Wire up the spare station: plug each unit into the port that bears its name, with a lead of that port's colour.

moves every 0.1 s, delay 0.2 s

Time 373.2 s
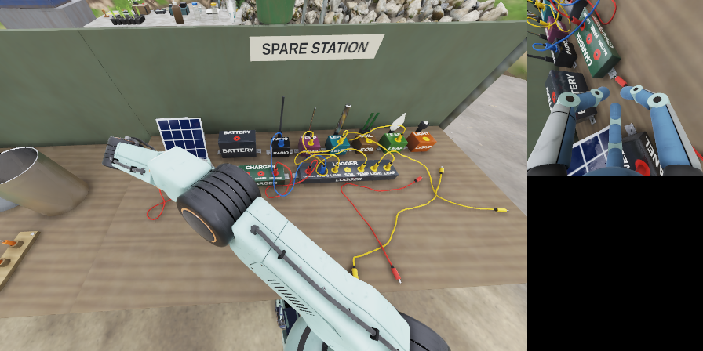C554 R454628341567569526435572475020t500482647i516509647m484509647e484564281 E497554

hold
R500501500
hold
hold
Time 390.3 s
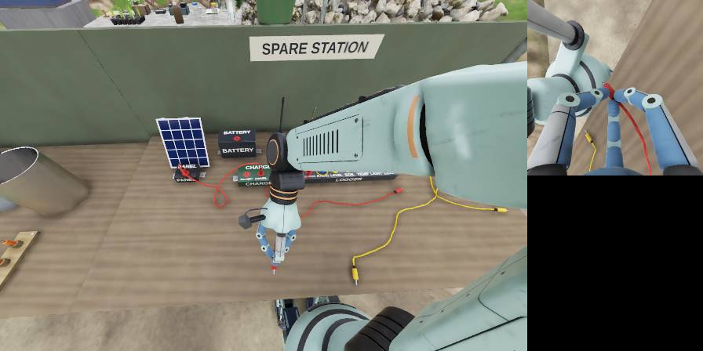C554 R506614272490582443496557582008t500482646i508502644m491503644e550507253 E497554

R452499518521503511500
R456499522523502510500
R464500527526502508500
R470501532528503507500
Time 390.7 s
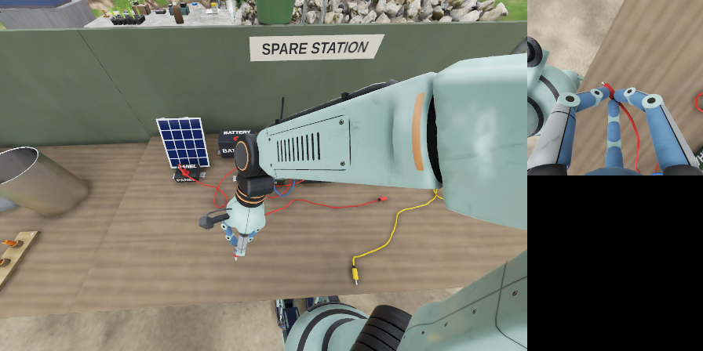C554 R484614280476591467492532594008t500482646i508502644m491503644e550506251 E497554

R481501535527503505500
R489501538527504502500
R497501537525504500500
R502502534522503498500
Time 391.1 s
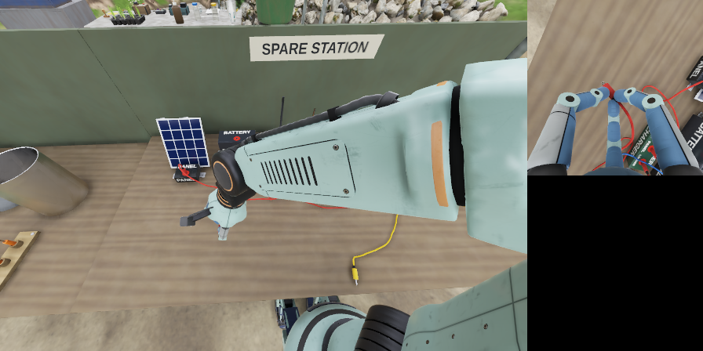C554 R473614294469595505493493600008t500482646i508502644m491503644e551506250 E497554

R506503531519503497500
R508503531518503496500
R509503531517503495500
R510504531516503495500
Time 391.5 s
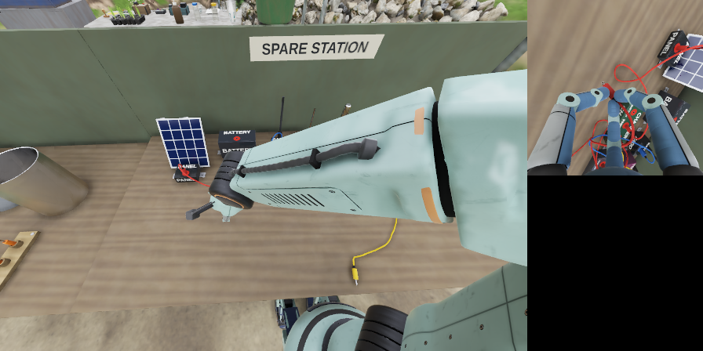C554 R474615309472590534497464593008t500482646i508502644m491503644e550506250 E497554

R511506533517502494500
R512507536517502492500
R512508541516502491500
R511509544514501491500
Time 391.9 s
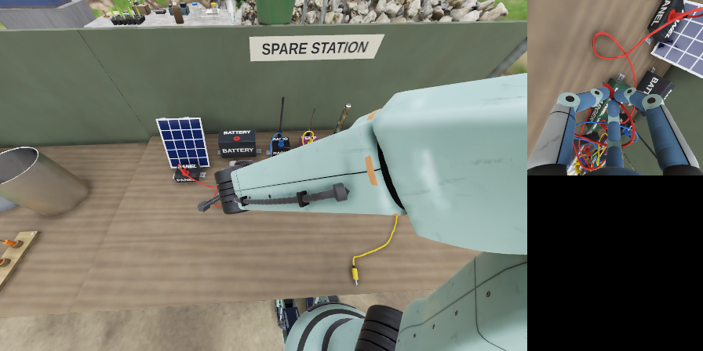C554 R479617323481581555496443582008t500482646i508502644m491503644e546507253 E497554

R510508539509500493500
R507506530505499495500
R504503519
R502502508
